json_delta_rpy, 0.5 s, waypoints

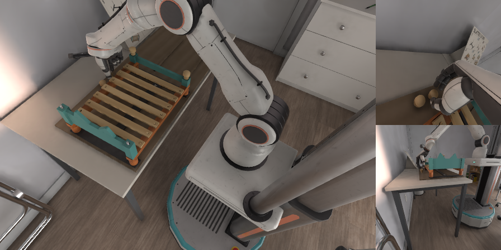R 774 -50 844, 1 0 -100, 72 -70 0, 34, tips 21 39 176, 33 94 178, 9 94 178, -15 57 94, -30 55 85. Base. Camera 81 421 1617, 24 -48 -84, -83 -55 8

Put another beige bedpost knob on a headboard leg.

{"arm": {"position": {"x": 0.3, "y": -0.3, "z": -15.5}, "rotation": {"roll": 0.0, "pitch": -0.2, "yaw": 0.0}, "grip": 0.16, "thumb": {"thumb_x": 0.2, "thumb_y": 3.7, "thumb_z": 0.1}, "index": {"index_x": 0.0, "index_y": -6.7, "index_z": 0.0}, "middle": {"middle_x": 0.0, "middle_y": -7.5, "middle_z": -0.5}, "ring": {"ring_x": 0.8, "ring_y": 0.3, "ring_z": 0.5}, "little": {"little_x": -0.2, "little_y": -0.1, "little_z": 0.1}}, "base": {"forward": -0.1, "left": -0.4, "turn_left": 0.0}}
